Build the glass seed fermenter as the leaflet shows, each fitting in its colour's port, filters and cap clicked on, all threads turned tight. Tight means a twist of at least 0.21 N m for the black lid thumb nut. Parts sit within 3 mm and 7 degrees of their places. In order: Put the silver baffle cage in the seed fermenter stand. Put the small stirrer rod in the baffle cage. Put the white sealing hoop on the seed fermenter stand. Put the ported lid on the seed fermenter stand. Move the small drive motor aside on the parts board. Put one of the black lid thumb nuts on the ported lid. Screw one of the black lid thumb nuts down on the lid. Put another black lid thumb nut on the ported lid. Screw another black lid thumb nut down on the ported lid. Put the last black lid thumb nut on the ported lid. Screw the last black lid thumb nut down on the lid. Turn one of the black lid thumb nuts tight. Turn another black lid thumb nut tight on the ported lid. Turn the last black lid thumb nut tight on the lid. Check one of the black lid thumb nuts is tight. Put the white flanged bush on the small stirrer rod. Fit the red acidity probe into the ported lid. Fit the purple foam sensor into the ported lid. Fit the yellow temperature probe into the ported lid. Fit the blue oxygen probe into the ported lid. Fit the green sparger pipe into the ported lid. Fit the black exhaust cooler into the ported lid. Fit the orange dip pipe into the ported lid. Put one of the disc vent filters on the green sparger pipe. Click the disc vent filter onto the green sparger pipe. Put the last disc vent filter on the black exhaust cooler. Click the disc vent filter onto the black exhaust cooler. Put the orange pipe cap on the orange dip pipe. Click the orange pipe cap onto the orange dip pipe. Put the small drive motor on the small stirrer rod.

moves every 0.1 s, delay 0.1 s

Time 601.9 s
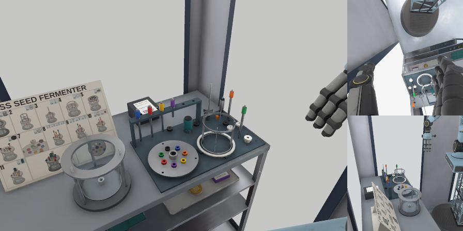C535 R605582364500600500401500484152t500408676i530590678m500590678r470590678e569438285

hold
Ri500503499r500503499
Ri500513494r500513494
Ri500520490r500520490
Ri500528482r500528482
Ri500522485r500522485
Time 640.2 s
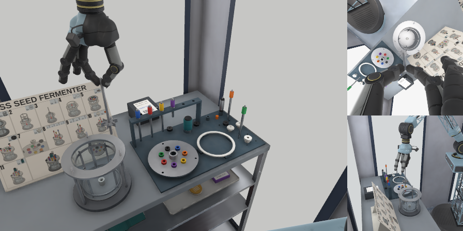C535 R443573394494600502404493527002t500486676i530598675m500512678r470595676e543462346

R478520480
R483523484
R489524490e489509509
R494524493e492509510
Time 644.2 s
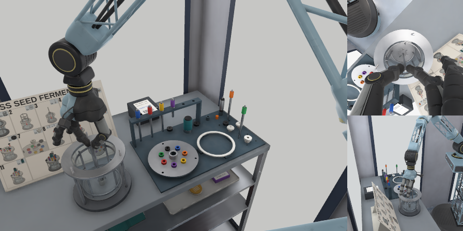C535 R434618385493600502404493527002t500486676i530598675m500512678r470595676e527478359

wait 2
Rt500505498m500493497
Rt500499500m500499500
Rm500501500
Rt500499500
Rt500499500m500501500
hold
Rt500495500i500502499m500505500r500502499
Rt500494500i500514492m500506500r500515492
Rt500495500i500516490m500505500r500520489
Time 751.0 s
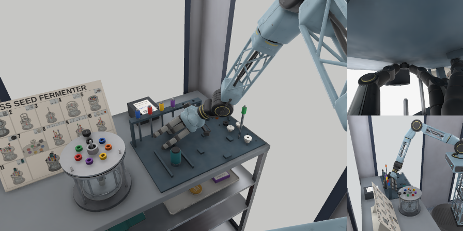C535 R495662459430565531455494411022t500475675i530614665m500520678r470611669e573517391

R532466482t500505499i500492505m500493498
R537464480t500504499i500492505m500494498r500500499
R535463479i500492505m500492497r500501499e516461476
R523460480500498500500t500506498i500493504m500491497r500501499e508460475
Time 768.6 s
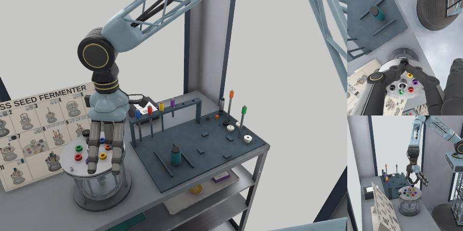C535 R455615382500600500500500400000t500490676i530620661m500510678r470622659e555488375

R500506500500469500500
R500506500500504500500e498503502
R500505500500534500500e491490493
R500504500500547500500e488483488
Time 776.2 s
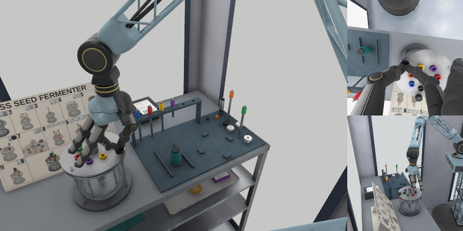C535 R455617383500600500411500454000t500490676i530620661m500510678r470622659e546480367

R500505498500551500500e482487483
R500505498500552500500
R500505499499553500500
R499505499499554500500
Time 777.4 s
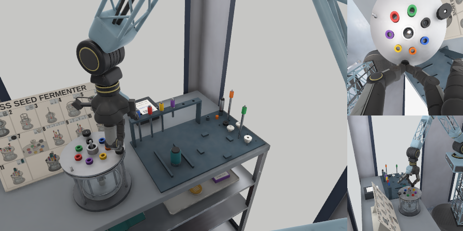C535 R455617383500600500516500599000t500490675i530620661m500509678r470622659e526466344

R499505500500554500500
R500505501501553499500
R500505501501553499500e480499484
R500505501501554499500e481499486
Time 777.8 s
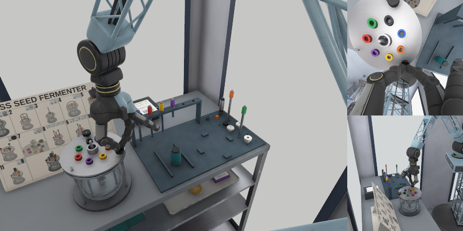C535 R455617382500600500584500555000t500490675i530620661m500510678r470622659e517464335

R500504501500554500500e482500485
R500503501500554499500e481500483
R500502501500545499500
R500502501501525499500
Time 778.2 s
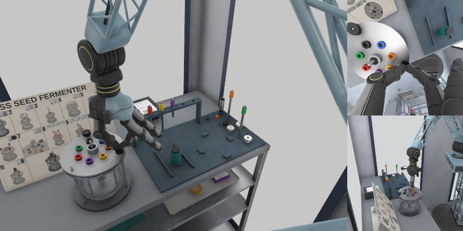C535 R455617382500600500600500493000t500490675i530620661m500510678r470622659e513463330

R501502501
hold
hold
R501498501500480500500
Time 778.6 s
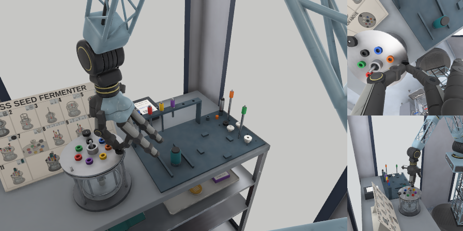C535 R455617382500600500598500480000t500490676i530620661m500510678r470622659e510463327

R501495501500459500500
R500493502500448500500
R500495501500448500500
R499499500499448500500
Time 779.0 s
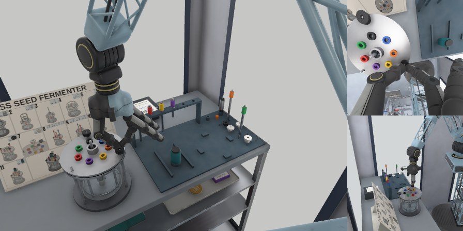C535 R455615383500600501590500543000t500490676i530620661m500510678r470622659e516462332

R500501500499447500500e519503520
R500500501500447501500
R500499500500448501500
R500500499499448501500
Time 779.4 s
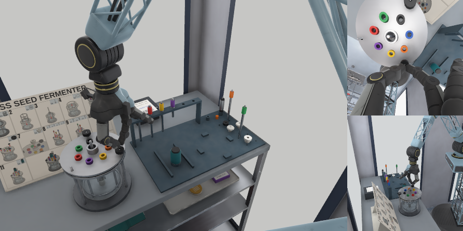C535 R455615383500600501545500589000t500490676i530620661m500510678r470622659e521463338

R499501500499448500500
R500500501500448500500e518507520
R500499500500447501500
R501500499500447501500
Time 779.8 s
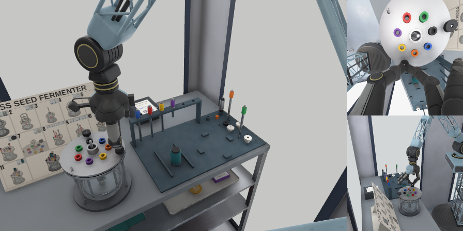C535 R455615383500600500464500593000t500490676i530620661m500510678r470622659e530466347

R501501500500448500500
R499500500500448500500
R499500499499448500500
R500500499499448500500e519513521
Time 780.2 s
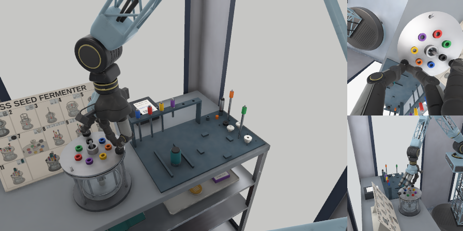C535 R454615382500600500415500552000t500490676i530620661m500510678r470622659e535469352

R501500500500448500500
R500500500500449501500
R500500499500450501500e518515520
R500500499500450500500
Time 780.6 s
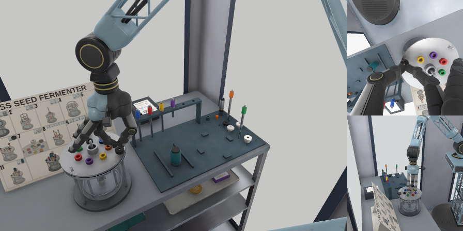C535 R455615382500600500402500482000t500490676i530620661m500510678r470622659e542474360

R501500500500450500500
R500500500500451500500
R501500500500451500500e517519519
R500500499500451500500
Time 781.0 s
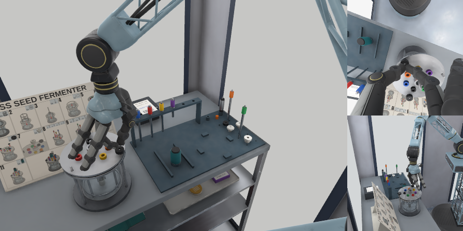C535 R455615382500600500437500423000t500490676i530620661m500510678r470622659e548480368

R500500500500452501500
R500501500500452501500
R501503500500452500500e513523518
R501506500500452500500
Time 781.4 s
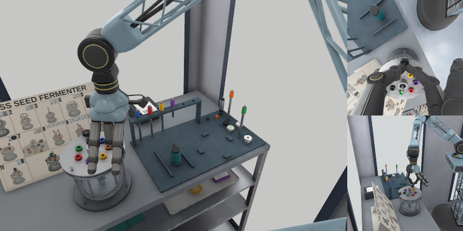C535 R455616382500600500501500400000t500490676i530620661m500510678r470622659e554488375

R500507500500469500500
R500506499500504500500
R500505499500533500500e491489492
R500505499500546500500e488484488
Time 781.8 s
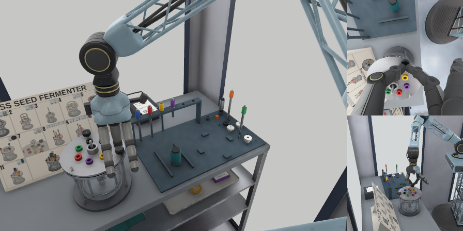C535 R455618382500600500516500401000t500490676i530620661m500510678r470622659e556492378

R500505500500549500500e486483486
R501505500499550499500e485483485
R500505499499550499500e485484486
R501505499499550500500
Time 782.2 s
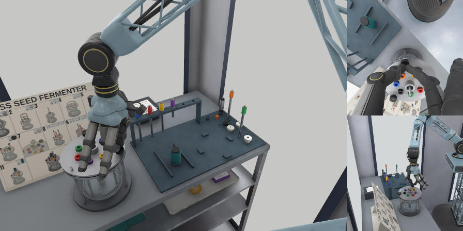C535 R455618382500600500457500410000t500490676i530620661m500510678r470622659e551487374

R501505499499550500500
R500505499499551500500
R500505499499552500500e482486483
R500505499500552500500e483487484
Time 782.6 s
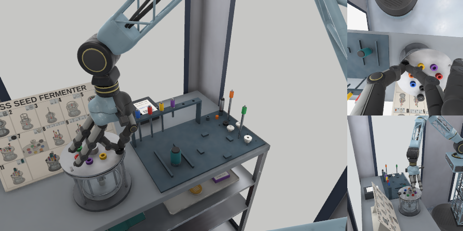C535 R455618383500600500406500467000t500490676i530620661m500510678r470622659e544478364

R500505499499552500500
R500505499499552500500
R500505499500553500500
R499505499500553500500
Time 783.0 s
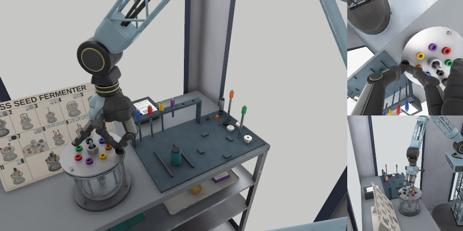C535 R455618383500600500407500538000t500490676i530620661m500510678r470622659e537472357

R499505499500553500500e482492483
R499505499500554500500
R500505499500554500500
R499505499500554500500
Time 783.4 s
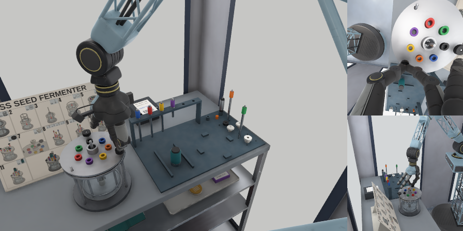C535 R455618383500600500449500586000t500490675i530620661m500510678r470622659e532469351

R499505500500554500500
R499505500500554500500e481495484
R499505500501553500500e482496484
R499505500501553499500e481497484
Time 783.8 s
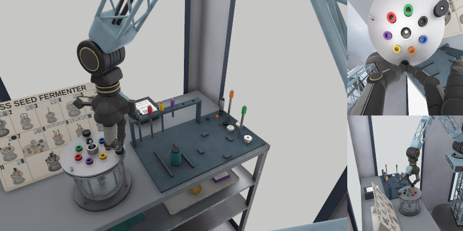C535 R455618383500600499530501595000t500490675i530620661m500510678r470622659e523465342

R500505500501554499500
R500505500500555500500
R500505500501555500500
R500505501500555499500
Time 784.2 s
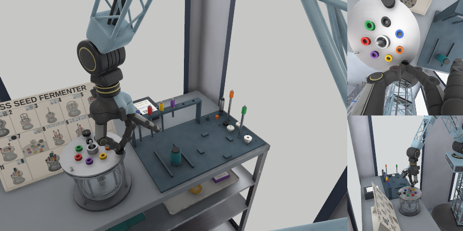C535 R455618382499600500582501557000t500490675i530620661m500510678r470622659e518464336

R500504501500555499500
R500502501500553499500e483500484
R500502501501537499500
R500502501501517499500
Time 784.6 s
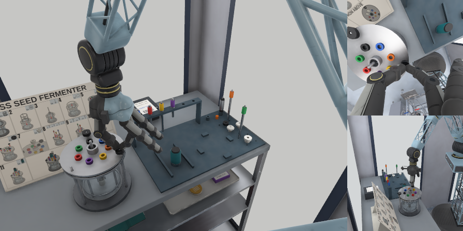C535 R455618382500600500599500483000t500490675i530620661m500510678r470622659e510463328

hold
R500502501500501500500
hold
R501502501500499500500
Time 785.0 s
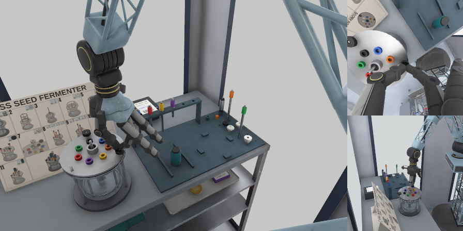C535 R455618382500600500598500480000t500490676i530620661m500510678r470622659e510463327

R501499501500484500500
R500495501500464500500
R500493501500451500500
R500495501500447501500
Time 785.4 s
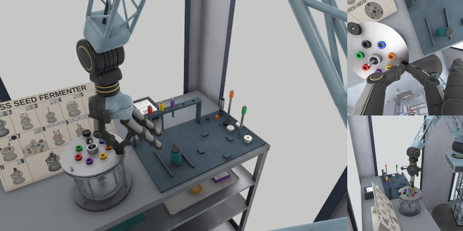C535 R455616382500600500599500512000t500490676i530620661m500510678r470622659e512463329

R500498500500447501500e519501519
R500500501500447500500
R500500500500448500500
R499500499499448500500
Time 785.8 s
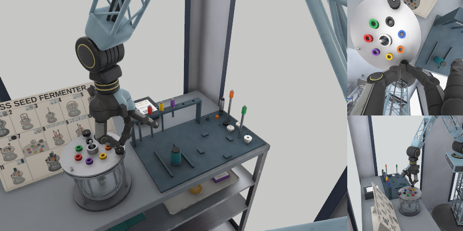C535 R455616383500600501557499582000t500490676i530620661m500510678r470622659e521463337

R500500500499448501500
R500500501499447501500
R500500500500447501500e519507520
R499500499500448500500
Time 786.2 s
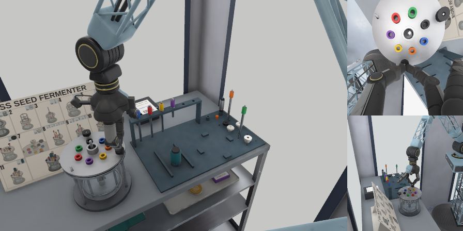C535 R455616383500600500485500599000t500490676i530620661m500510678r470622659e527465345

R500500500500448500500
R500500500500448500500
R500500500500448501500e519510520
R500500499499448501500
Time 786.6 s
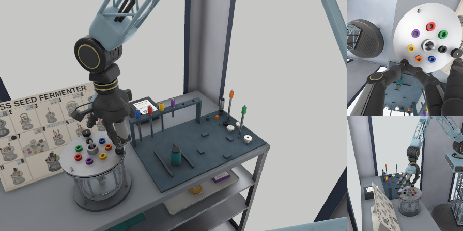C535 R455616383500600501429500570000t500490676i530620661m500510678r470622659e532468350

R501500500499448500500
R500500500500448500500
R500500499500449500500e518514520
R500500499500450501500
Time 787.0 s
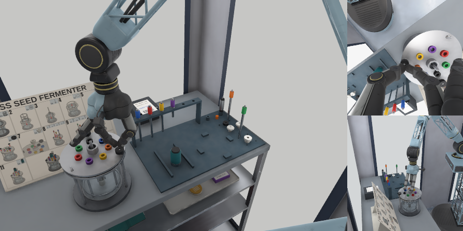C535 R455616382500600500400500503000t500490676i530620661m500510678r470622659e539472358

R501500500500450501500
R500500499500450500500
R500500499500450500500e516518519
R500501500500451500500
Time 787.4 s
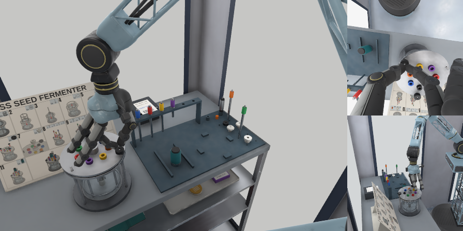C535 R455615382500600500422500437000t500490676i530620661m500510678r470622659e546478366

R501501500500452500500
R501500500500452500500e515519518
R500500499500451501500
R501502501500451501500
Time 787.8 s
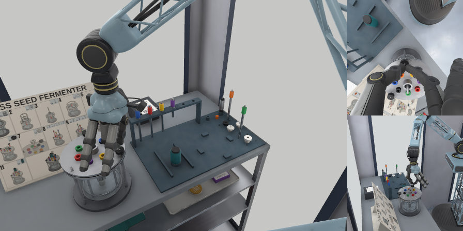C535 R455616382500600500480500402000t500490676i530620661m500510678r470622659e552486373

R501505500500452500500e511523517
R500506499500463500500e507521514
R499507500500497500500e499506503
R500506500500529500500e491490493
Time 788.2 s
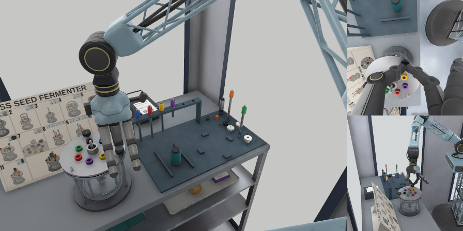C535 R455618382500600500537500407000t500490676i530620661m500510678r470622659e557495380

R500504499500546500500e487483487
R500505499500549500500e486482486
R501505500499550499500e485483485
R501505499499550499500e484483485
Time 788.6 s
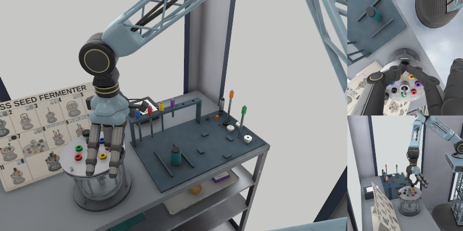C535 R455618382500600501477501403000t500490676i530620661m500510678r470622659e553489376

R500505499499550500500e484484484
R500505499500550500500e484484484
R500505499499551500500
R500505499499552500500
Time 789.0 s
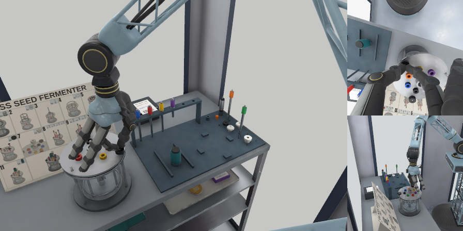C535 R455618383500600501420500440000t500490676i530620661m500510678r470622659e547482369

R500505499499552500500
R500505499500552500500e482487483
R500505499500552500500
R500505499499553500500
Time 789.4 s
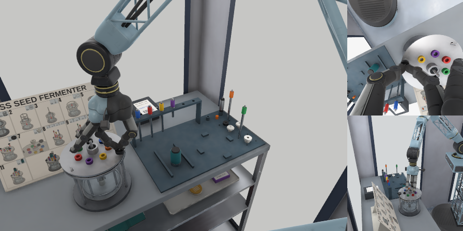C535 R455618383500600501400500507000t500490676i530620661m500510678r470622659e540475361

R500505499499554500500
R500505499500554500500
R499505499500554500500e481491482
R499505499500554500500e482493484
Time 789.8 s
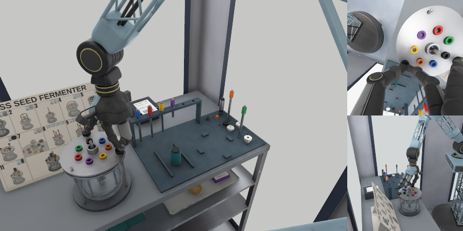C535 R455618383500600500431500572000t500490675i530620661m500510678r470622659e533470353

R499505499500554500500e482494483
R499505499501554500500e480494482
R499505499501554500500
R499505500500554500500
